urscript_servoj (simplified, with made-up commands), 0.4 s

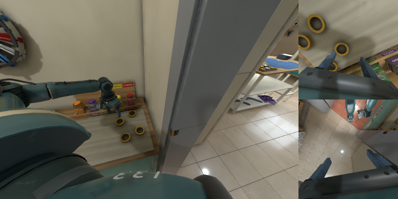R joints -21 134 55 105 136 -99 49, 348 -229 1291, 0 0 -100, 0 100 0, 110. L joints 54 83 -70 105 81 -77 24, 374 442 919, -1 1 -100, -2 100 1, 73. Torso joints 455. Base. Head 29 40. Camera 104 40 1392, 67 36 -64, 48 -88 0
right: servoj([-0.3685, 2.3409, 0.9557, 1.8402, 2.3808, -1.7251, 0.8472])
right: rq_move(0)
left: servoj([0.9473, 1.4421, -1.2236, 1.8375, 1.4152, -1.3478, 0.4243])
left: rq_move(85)
set_torso([0.455])
set_base([0.000, 0.000, 0.0000])
set_head([0.4978, 0.7008])

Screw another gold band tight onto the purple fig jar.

left: servoj([0.8774, 1.3483, -1.2580, 1.8116, 1.3342, -1.2691, 0.8321])
set_base([0.000, 0.000, 0.0001])
